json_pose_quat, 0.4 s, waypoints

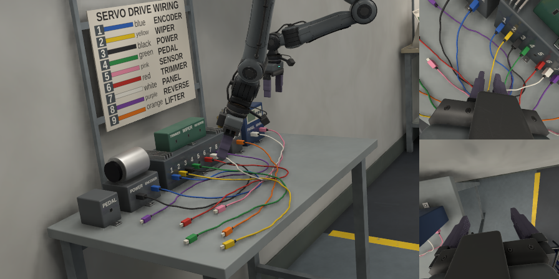R 221 -238 957, 9 -2 -100, -29 -96 -1, 94. L 253 491 930, 41 8 -91, 20 -98 0, 23. Base. Camera -197 2014 1411, 29 -92 -27, -96 -27 -11
{"right": {"position": [0.221, -0.238, 0.957], "rotation": [0.002, 0.988, -0.149, 0.047], "gripper": 0.094}, "left": {"position": [0.253, 0.491, 0.930], "rotation": [0.019, -0.972, -0.098, -0.214], "gripper": 0.023}, "base": [0.000, 0.000, 0.000]}

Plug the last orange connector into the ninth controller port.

{"right": {"position": [0.222, -0.238, 0.957]}, "left": {"position": [0.221, 0.621, 0.930], "rotation": [0.068, -0.926, -0.311, -0.203]}, "base": [0.000, 0.000, -0.001]}
